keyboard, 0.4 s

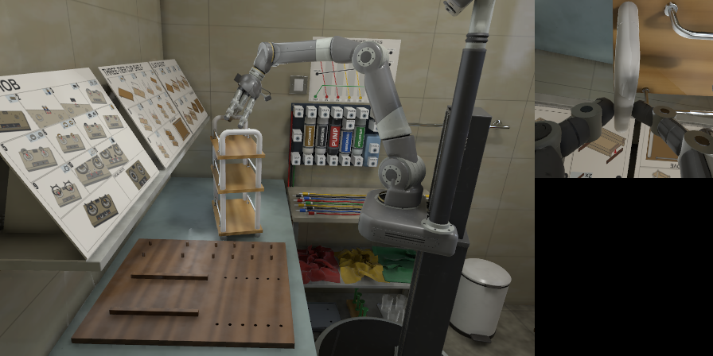R -136 248 1429, -52 84 -13, 24 -1 -97, 16, tips 0 -22 176, 30 96 176, 0 18 178, -30 95 177. Camera 647, 1 33 94, 100 -3 0

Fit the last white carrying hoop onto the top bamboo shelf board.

> d7 r12 w1 z29 thumb 0 -17 0 index 0 17 -10 middle 0 18 0 ring 0 17 -8
